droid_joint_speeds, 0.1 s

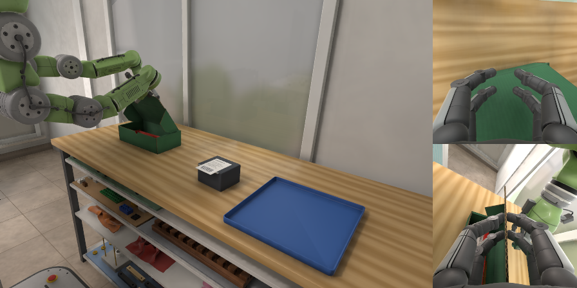R joints -4 0 60 52 83 -95 18, 630 35 243, 34 82 -46, 80 0 60, 0, tips 18 -4 145, 18 8 146, -18 7 146, -18 -5 145. L joints -6 52 22 26 49 -103 120, 744 50 166, 21 -31 -93, -20 -94 27, 30, tips 19 23 146, 18 -23 147, -18 -23 147, -18 23 147. Torso joints 732. Base. Camera -180 -1052 508, 75 56 -36, 61 -79 3

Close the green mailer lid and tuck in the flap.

[0.00, 0.00, 0.00, 0.00, 0.00, 0.00, 0.00, 1.00, 0.000, 0.000, 0.000, 0.000, 0.000, 0.000, 0.000, 0.000, 0.000, 0.000, 0.000, 0.000, 0.00, -0.25, 0.17, 0.13, 0.05, -0.07, 0.04, 0.76, 0.000, 0.000, 0.000, 0.000, 0.000, 0.000, 0.000, 0.000, 0.000, 0.000, 0.000, 0.000, 0.001, 0.000, 0.000, 0.00]
